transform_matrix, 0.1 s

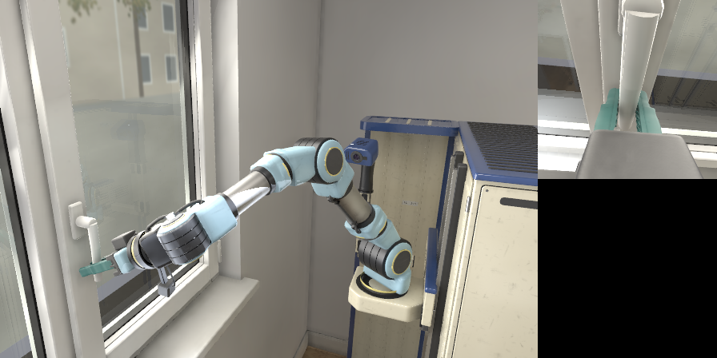R 706 -637 1271, 1 -90 -43, -100 -1 0, 17. Camera 1214 -56 1666, -89 -36 -29, -38 92 1
matrix: 0.003 -1.000 0.005 0.706 -0.430 -0.006 -0.903 -0.637 0.903 0.000 -0.430 1.271; gripper: 0.017

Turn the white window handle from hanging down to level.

matrix: 0.035 -0.999 -0.010 0.699 -0.426 -0.006 -0.905 -0.636 0.904 0.037 -0.426 1.272; gripper: 0.000
